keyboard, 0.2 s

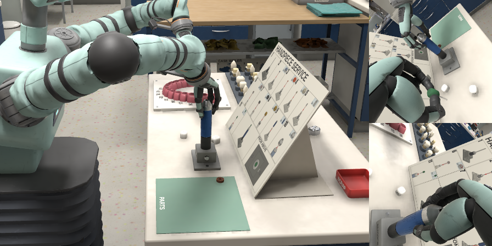R 56 499 1204, 0 100 0, 64 0 77, 24, tips 13 20 105, 20 57 105, 5 57 105. L 2 458 1412, 0 100 0, -40 0 92, 4, tips 15 -27 90, 16 -48 92, 5 -38 54. Base. Camera 642, 0 40 91, 100 0 0

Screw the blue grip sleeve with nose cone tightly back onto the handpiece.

R> e1 x16 thumb 0 8 -2 index -1 -4 -1 middle 0 -3 -1 L> x4
